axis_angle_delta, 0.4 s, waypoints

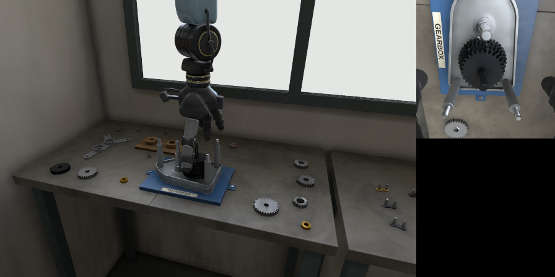R 558 245 112, 2 2 -100, 83 56 3, 146, tips 0 -86 177, 30 125 157, 0 83 178, -30 124 157. Camera 147 -300 463, 57 70 -43, 78 -63 1

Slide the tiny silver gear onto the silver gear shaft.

position: 1.0 -2.0 3.3; rotation: -0.12 -0.04 0.99 3.8; gripper: 11.8; thumb: 0.0 1.3 0.0; index: 0.0 0.0 0.0; middle: 0.0 -1.7 0.0; ring: 0.0 0.0 0.0
